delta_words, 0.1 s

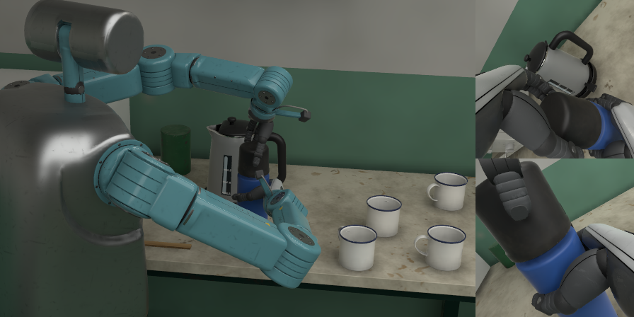R 33 812 1728, -75 34 57, 61 1 80, 60, tips 15 13 124, 21 95 127, 4 81 126. L 50 704 1717, -21 98 -2, 9 0 -100, 82, tips 15 2 124, 21 -95 125, 4 -95 125. Camera 952, 1 39 92, 100 -2 0

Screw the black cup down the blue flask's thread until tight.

R right 0 tipaway 0 close 15t503535492i500489502m501486497 L right 0 tipaway 0 close 1t500500500i500500500m500499500
